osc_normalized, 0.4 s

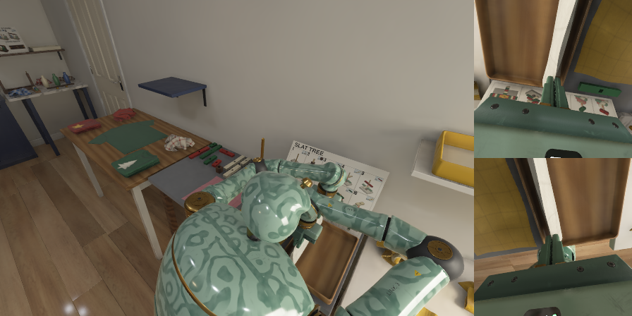R 382 4 107, -1 4 -100, 21 -98 -5, 2. L 556 42 105, -2 5 -100, -21 98 5, 2. Base. Camera -75 -253 789, 50 67 -55, 80 -61 -1

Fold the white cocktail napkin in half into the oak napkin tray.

[0.033, -0.154, -0.107, 0.114, 0.025, 0.001, 1.00, 0.032, -0.162, -0.109, 0.116, 0.022, 0.000, 1.00, 0.000, 0.000, 0.000]
